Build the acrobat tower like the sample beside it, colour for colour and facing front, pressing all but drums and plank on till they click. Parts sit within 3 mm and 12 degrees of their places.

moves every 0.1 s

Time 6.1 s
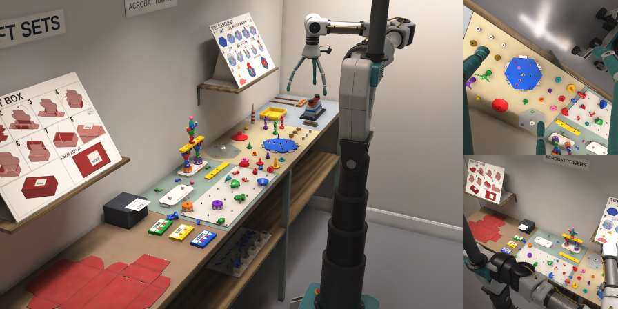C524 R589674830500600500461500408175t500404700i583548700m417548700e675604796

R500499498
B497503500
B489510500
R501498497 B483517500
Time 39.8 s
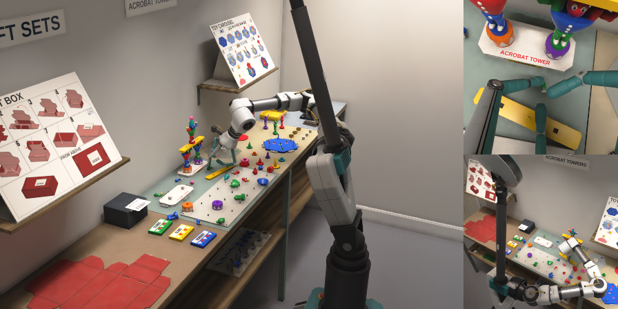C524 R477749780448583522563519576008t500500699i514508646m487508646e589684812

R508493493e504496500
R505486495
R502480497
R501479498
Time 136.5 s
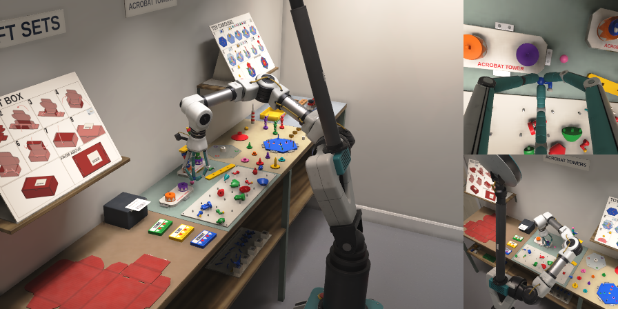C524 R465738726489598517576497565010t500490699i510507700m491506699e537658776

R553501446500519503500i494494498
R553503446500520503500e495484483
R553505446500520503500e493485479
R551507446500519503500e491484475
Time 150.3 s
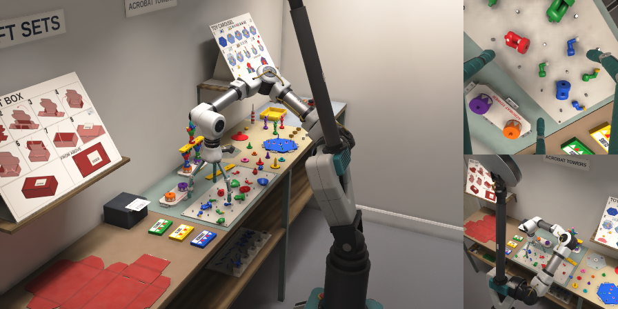C524 R481740703497600506488506401157t500415700i574543700m426542700e537646766

R504491499500494499500t500511500i491495500m510495500
R504492499500493498500t500511500i491494500m510494500
R505492500500492498500t500512500i490494500m511493500
R505493500500491498500t500511500i491495500m510494500
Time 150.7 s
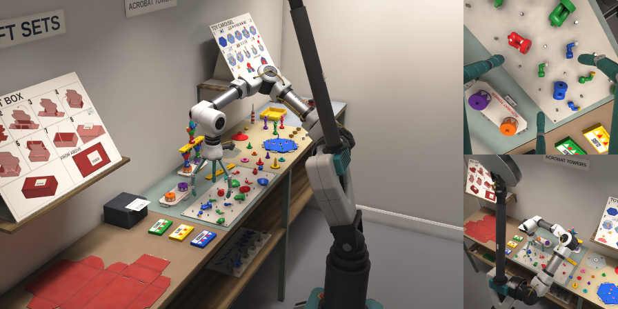C524 R482738703498600506495506400127t500430700i562535700m440534699e537646767

R506493500500490498500t500512500i491495500m511494500
R506494500500489497500t500512500i490494500m511494500
R507494500500488497500t500512500i490494500m511494500e502501504
R507495501500487497500t500512500i490494500m510494500
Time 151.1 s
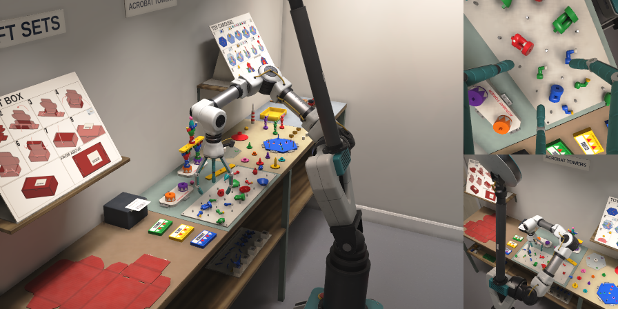C524 R484736703500600505506505400095t500447700i549528700m455526699e538646768

R507495501500487497500t500512497i490494500m510494495
R508496500499487497500t500512486i490494496m510494485
R507497500499487497500t500512474i490494485m510494474
R507497501499487497500t500511474i490494474m510494475
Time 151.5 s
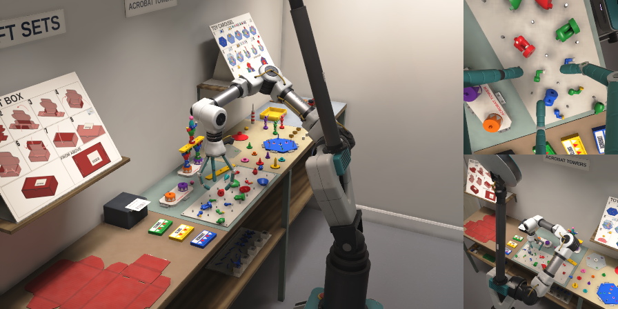C524 R486735704502600505520504402059t500465683i534519693m470517682e539647769

R507497501500487497500t500511484i490495474m509495485
R507497500500488497500t500504495i491495485m502499495
R507497500499488497500t500503499i498499494m502499499
R507497500499488497500t500502500i498499499
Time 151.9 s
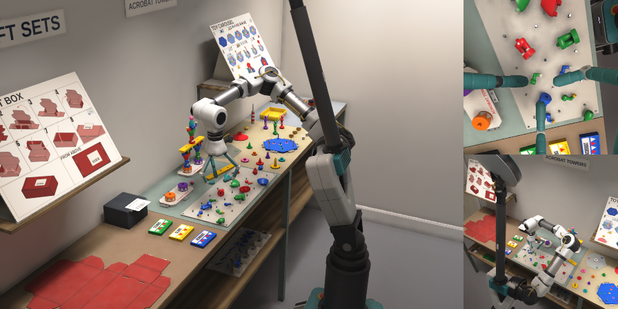C524 R488734704505600505532503405039t500474668i522513668m477513667e539648771

R508498501499487497500t500502499i498498499m503498499
R507498501499487497500t500504498i494496498m505497498
R507498501499487497500t500500501i499499500m500500501
R507498501499487497500t500499501i501501501m499501501
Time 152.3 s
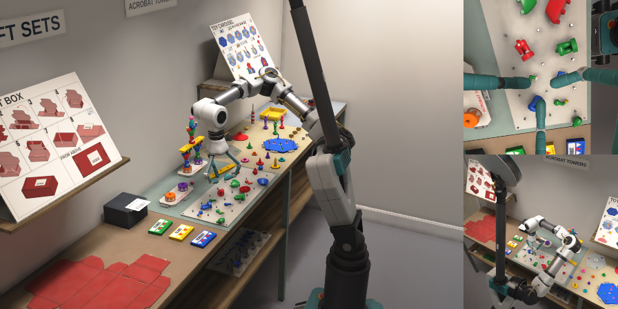C524 R490734705507600504545500411031t500478667i519511666m481511666e539650772

R507498501499487497500m498501501
R507498500499488497500
R507498500498488497500
R507499500498488497500
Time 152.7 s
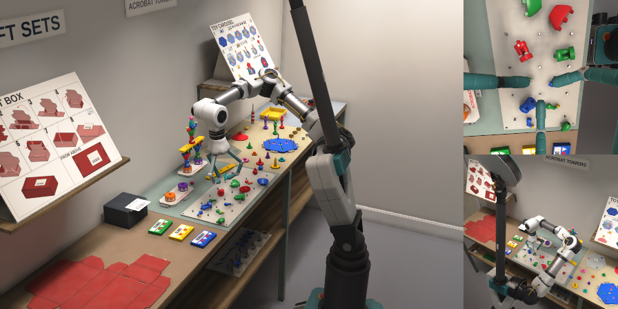C524 R492734705510599504556498417035t500476667i521512667m479512667e539651773

R507499501498487497500
R507499501498487498500
R507499501498487498500
R508500501498488498500
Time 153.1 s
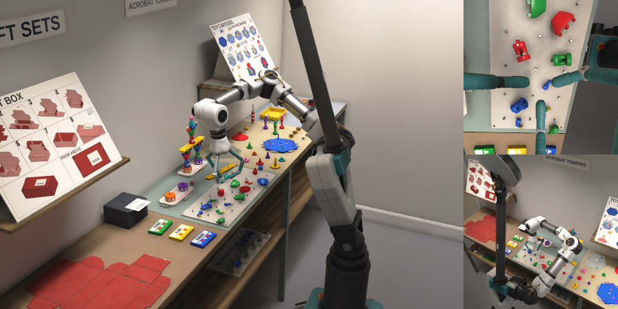C524 R495734706512599503567494426035t500476667i521512667m479512667e539653775

R508500501498488497500
R508501500498488497500
R507501500498487497500
R507501500498487497500
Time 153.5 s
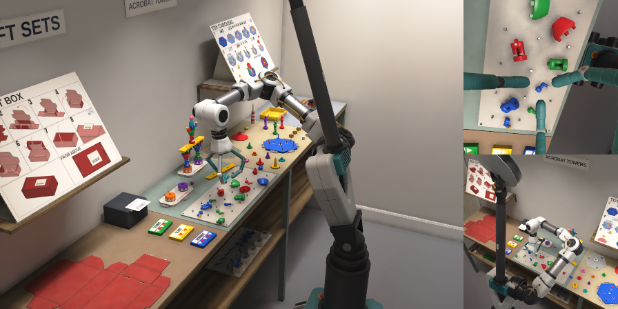C524 R497734706514599502576490435035t500476667i521512667m479512667e539655776

R507502501498487497500
R508502501498488497500
R508504501498488498500e500506504
R508504501498488498500
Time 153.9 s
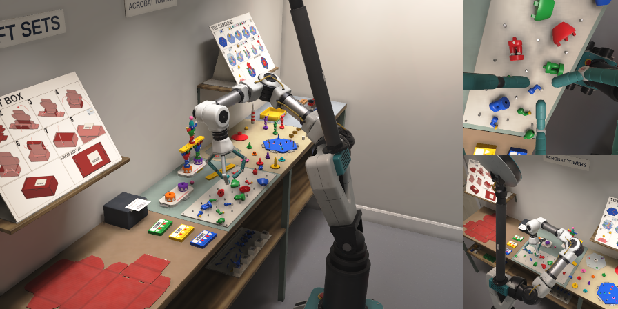C524 R499735707517599502583487446035t500476667i521512667m479512667e539657777

R508505500498487498500
R508506501497487497500
R508508501497487497500
R508510501497488497500
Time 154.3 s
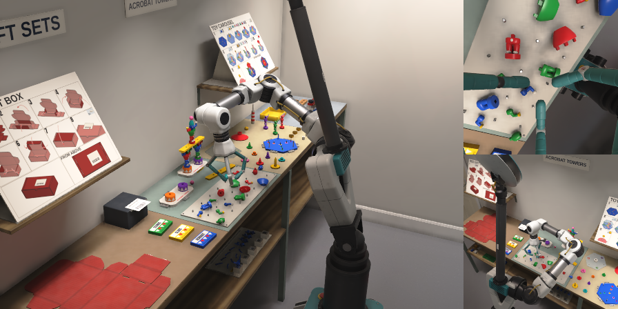C524 R502737707519598502589483458035t500476667i521512667m479512667e539659779

R508511500497489498500
R508514500498489498500
R508516500498491498500
R507518500498492498500
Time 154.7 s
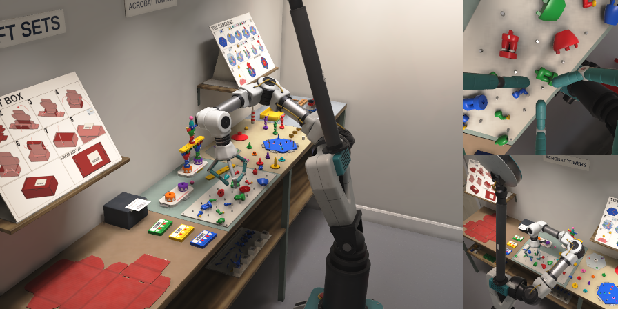C524 R504741708521598501593480470035t500476667i521512667m479512667e538662780

R506518500498494499500
R505517500
R504514499
R503511499500499500500
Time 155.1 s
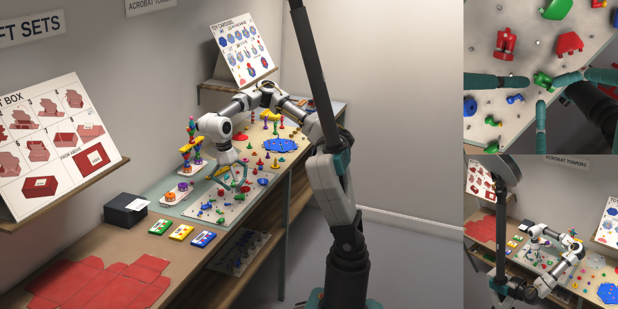C524 R506747708522597501594479475035t500476667i521512667m479512667e538666782

R502507499
hold
hold
hold
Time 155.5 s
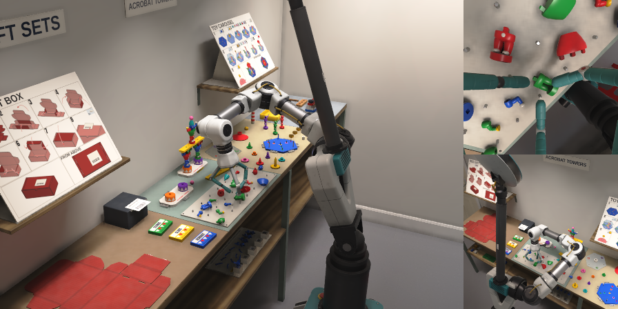C524 R506749708522597501595479475035t500476667i521512667m479512667e538667782

hold
R502507498502499499500
R504514498504498499500
R506520498505498499500
R506520499e493505494
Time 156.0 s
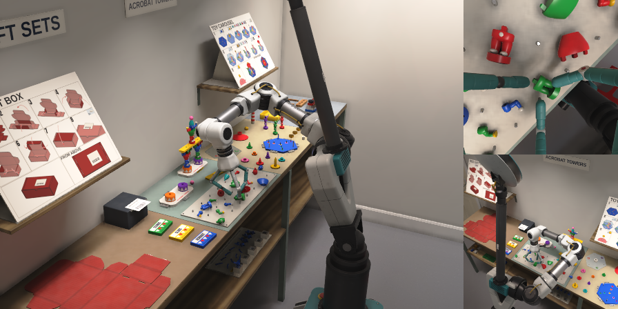C524 R507752708523597504595478476035t500476667i521512667m479512667e536668780

R505515499
hold
hold
Rt500502500i498499500m502499500
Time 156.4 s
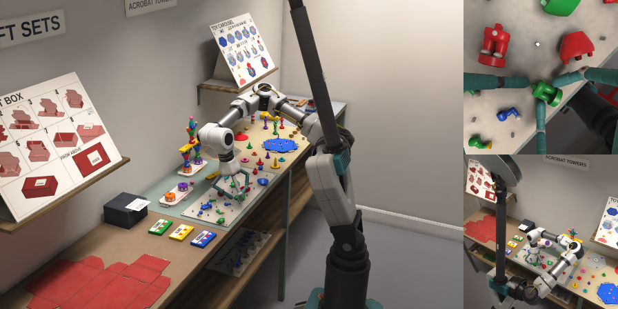C524 R508756708523597506595479476034t500477667i521512667m480512667e535668780

Rt500504500i496498500m504498500
Rt500504500i496498500
Rt500504500i496498500m504498500
Rt500499501i500499500m500500501
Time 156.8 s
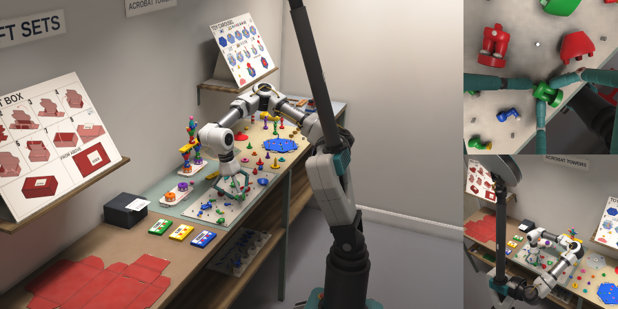C524 R508756708523597506595479476026t500481667i517510668m483510667e535668780

Rt500501499i497498498m503498498
Rt500503498i495497497m505497497
hold
hold
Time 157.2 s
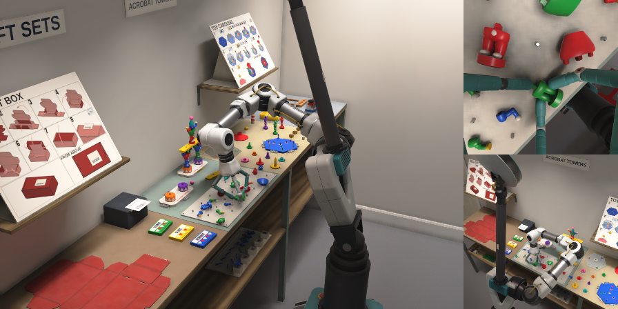C524 R508756708523597506595479476024t500481666i516509667m484509667e535668780

R500495499t500503499
R500491499501500500500
R498485500502500502500
R495481500503500506500
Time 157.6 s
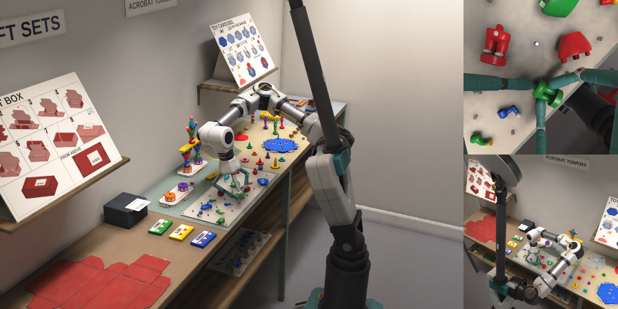C524 R508754708523597506595480476024t500482666i516509667m484509667e535667779

R490479502505501511500
R486478503506501515500
R482479505508501519500
R479480506509501522500
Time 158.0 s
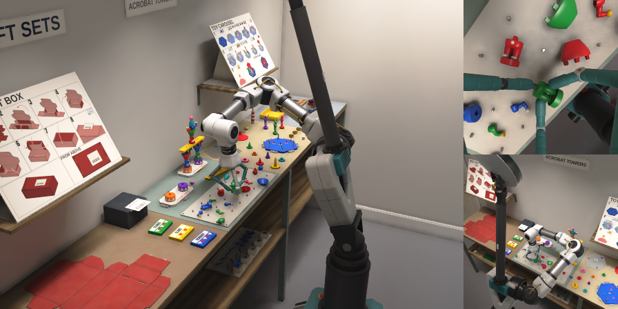C524 R502748710507599513597496474024t500482666i516509667m484509667e537661778

R477482506510502524500
R476483506510502525500
R476485506509502526500
R475486506509502526500e509475492
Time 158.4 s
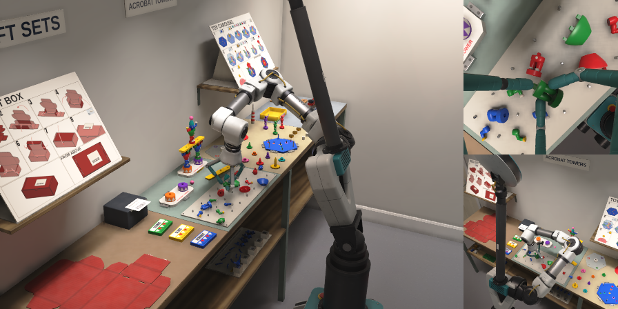C524 R493743713482596523593524473024t500482666i516509667m484509667e540653776

R476487506509501526500e507476488
R476488506509501526500
R475489506509501526500
R475490507508501526500
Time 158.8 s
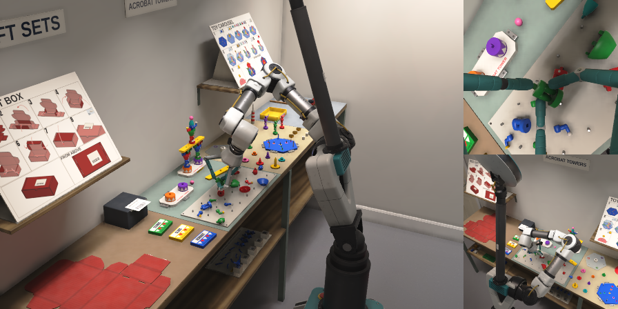C524 R484739716458585532583550475024t500482666i516509667m484509667e542645772

R475490507508501526500
R475490507508501526500
R474491507508501526500
R473492507508501526500e488494478
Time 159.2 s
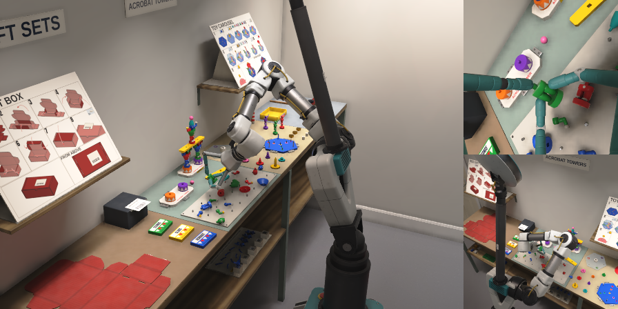C524 R474735720438568539566572480024t500482666i516509667m484509667e540642766

R472494508508501526500
R472494508508500526500
R471496508508500526500
R469497509508500526500
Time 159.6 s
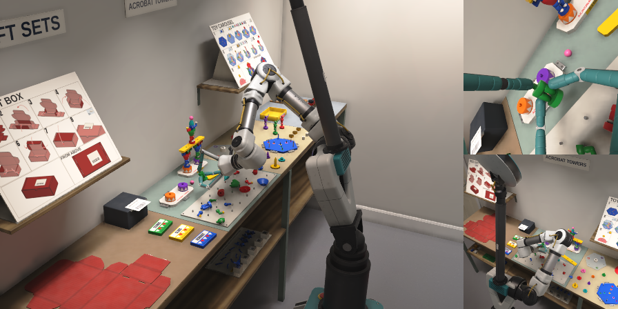C524 R464732723423545544544589486024t500482666i516509667m484509667e535642759

R467498510507500526500e475518478
R465501511507499526500e474521477
R464504512507499524500
R465507512506499522500i495499499
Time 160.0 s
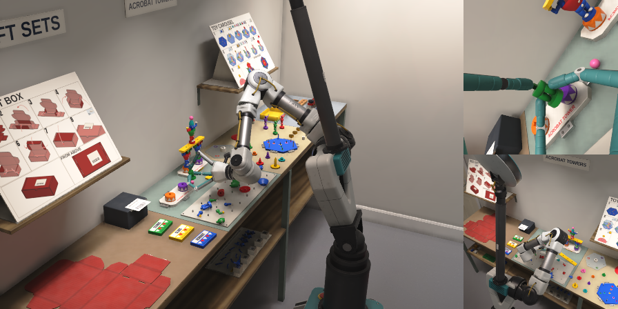C524 R453731727414520546520598493024t500482666i516509667m484509667e527647752

R469510511505499517500
R475512510503499511500
R484509506502499506500
R491505504501500503500
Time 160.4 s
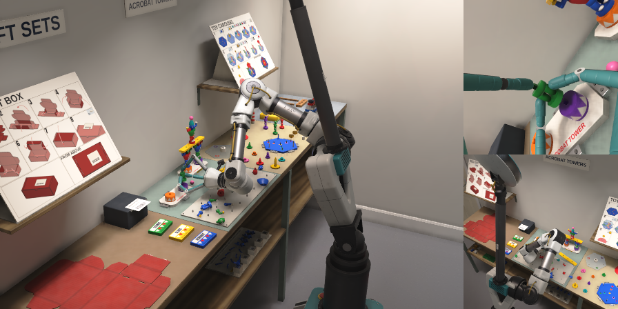C524 R445734730411508546507600497024t500482666i516510667m484509667e522655749

R497501501
hold
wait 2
R501500498501501500500
R501502498501502500500
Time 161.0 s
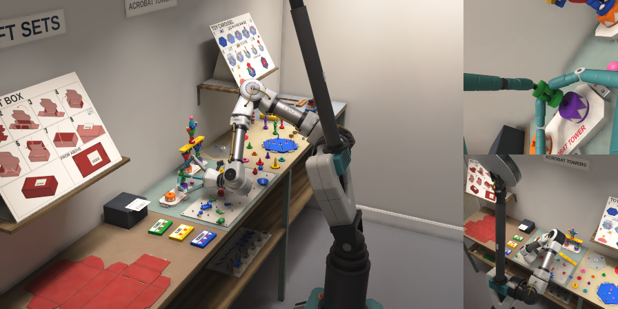C524 R445734731412507546507600497024t500482666i516510667m484509667e521656749

R501504498502503501500
R501506498502503501500i496497497m505499498
R501508498502503501500
R501507498
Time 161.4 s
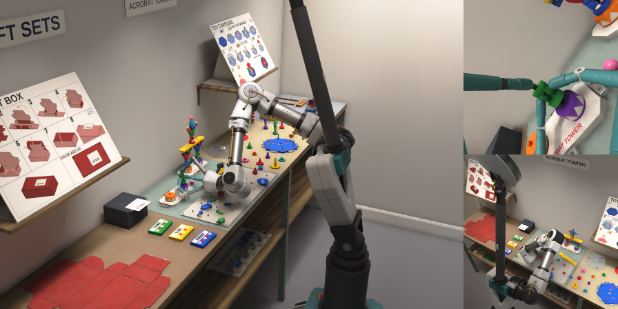C524 R445736730413506549506600499024t500482666i516509667m484510667e519659747

R500505499
hold
hold
hold
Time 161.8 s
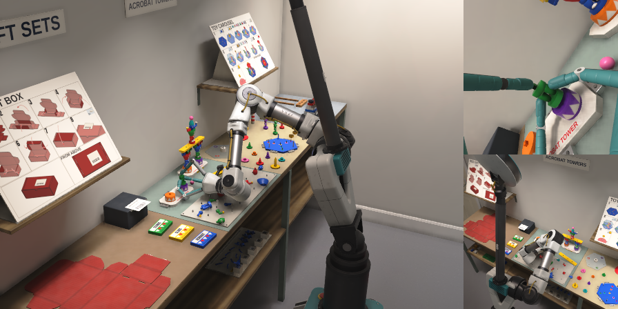C524 R445737731413505550505600499024t500482666i516509667m484510667e518660746

hold
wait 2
Ri495499499
hold
hold
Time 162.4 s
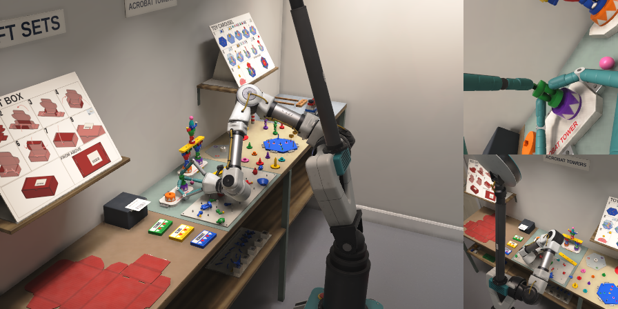C524 R445737731413505550506600499024t500482666i516509667m484510667e518661746

Rt500501499i498499499m502499499
Rt500499500i500500499m501500500
Ri501500500m499501500
Rt500499500i501501500m499501500
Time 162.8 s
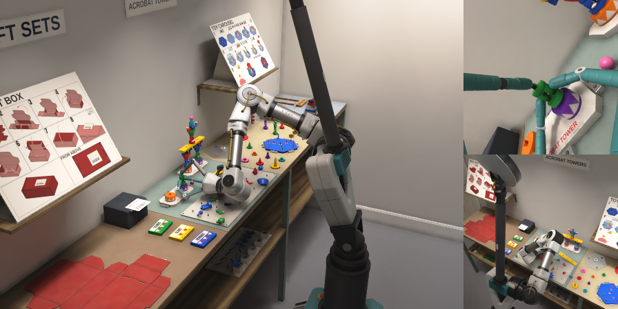C524 R445737731413505550506600499026t500481666i517510667m483510667e518661746

Rt500499500m499501500
hold
hold
R505499497e499499496
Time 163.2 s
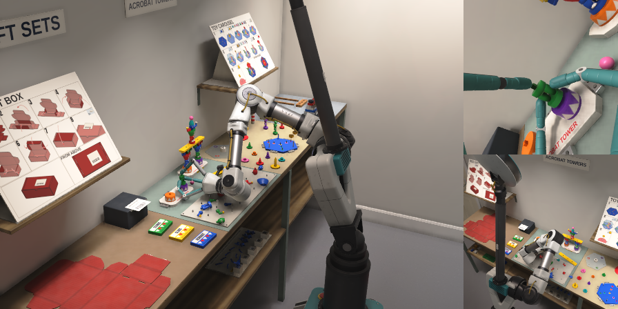C524 R445737731413505550506600499028t500480666i518510667m482511667e518661746

R509499494
R514498492
R516497490t500497500i503501500m498501500
R519493490499500499500t500493500i506503500m494503500e501492491
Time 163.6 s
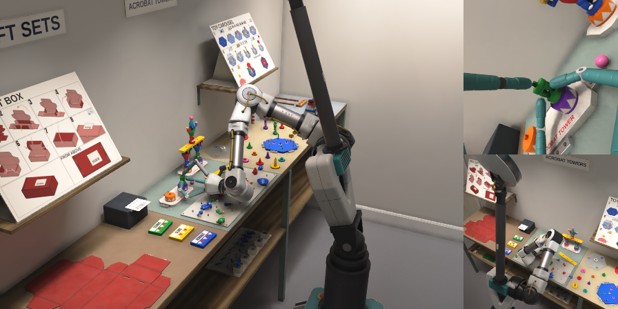C524 R448737729413505550506600499030t500479666i518511667m482511667e518660744

R523489491497500498500t500494501i506503500e506480489
R531485493493501496500t500496501e512475497
R539483495488502493500e517473514
R545487497483504491500e521479529
